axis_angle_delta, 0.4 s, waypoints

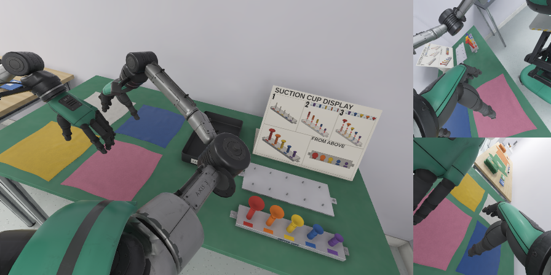R 548 -80 204, 9 -3 -100, 31 95 0, 96, tips 15 -12 123, 21 104 125, 4 106 125, -12 107 121, -28 104 103. L 396 -29 204, 0 0 -100, 31 95 0, 96, tips 15 12 123, 21 -106 124, 4 -106 125, -13 -107 122, -28 -104 102. Base. Camera -13 -300 619, 74 -11 -67, -4 -99 11

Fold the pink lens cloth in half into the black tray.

right position: 0.1 -0.1 -8.1; thumb: 0.0 -0.1 0.0; index: 0.1 0.1 0.0; middle: 0.0 0.0 0.0; ring: 0.0 0.0 0.0; little: 0.0 0.1 0.0
left position: 0.0 0.0 -8.1; rotation: 0.34 0.93 0.14 0.4
base: 0.0 0.0 0.0
